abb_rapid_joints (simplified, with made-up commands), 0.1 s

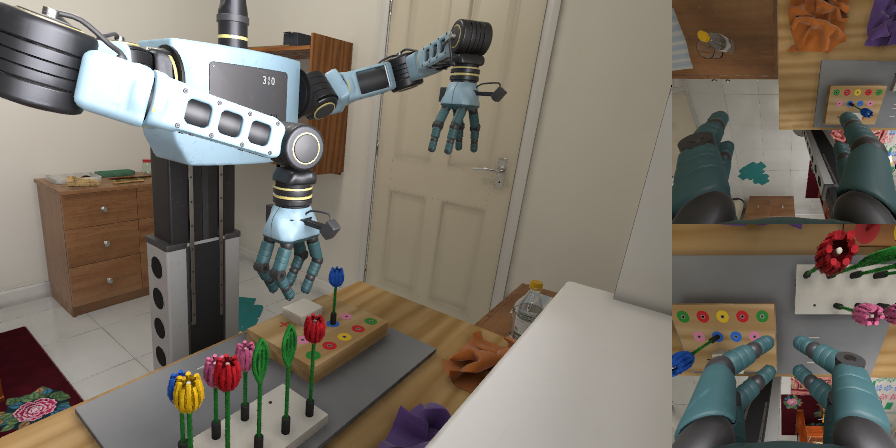R joints 92 45 -108 120 -97 74 -15, 386 -128 189, 0 1 -100, 1 -100 -1, 19, tips 19 -18 131, 19 17 131, -19 18 131, -19 -17 131. L joints 135 67 -118 108 -70 98 -52, 428 315 405, 0 0 -100, 0 -100 0, 112, tips 19 66 131, 19 -66 131, -19 -66 131, -19 66 131. Torso joints 786. Base. Camera 825 -554 465, -61 74 -27, 76 65 7
T_ROB_R: MoveAbsJ [91.8,44.5,-107.7,119.7,-97.1,74.4,-14.9], v10, fine, tool0;
T_ROB_R: g_MoveTo 18.9;
T_ROB_R: Set_thumb [18.8,-17.8,131.3];
T_ROB_R: Set_index [18.6,17.4,130.7];
T_ROB_R: Set_middle [-18.6,17.8,131.1];
T_ROB_R: Set_ring [-18.6,-17.5,131.0];
T_ROB_L: MoveAbsJ [134.6,66.9,-118.3,107.9,-70.3,97.7,-51.9], v10, fine, tool0;
T_ROB_L: g_MoveTo 111.7;
T_ROB_L: Set_thumb [18.6,66.1,131.0];
T_ROB_L: Set_index [18.6,-66.1,131.0];
T_ROB_L: Set_middle [-18.6,-66.1,131.0];
T_ROB_L: Set_ring [-18.6,66.1,131.0];
Set_torso [786.1];
Set_base [0.0,0.0,0.0];

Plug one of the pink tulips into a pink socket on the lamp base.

T_ROB_R: MoveAbsJ [92.2,55.1,-109.1,117.5,-96.9,73.8,-27.7], v500, fine, tool0;
T_ROB_R: g_MoveTo 19.2;
T_ROB_R: Set_thumb [18.8,-17.1,130.5];
T_ROB_R: Set_index [18.6,17.9,130.5];
T_ROB_R: Set_middle [-18.6,17.9,131.0];
T_ROB_R: Set_ring [-18.6,-18.2,131.0];
T_ROB_L: MoveAbsJ [134.6,66.8,-118.4,107.9,-70.4,97.7,-51.8], v10, fine, tool0;
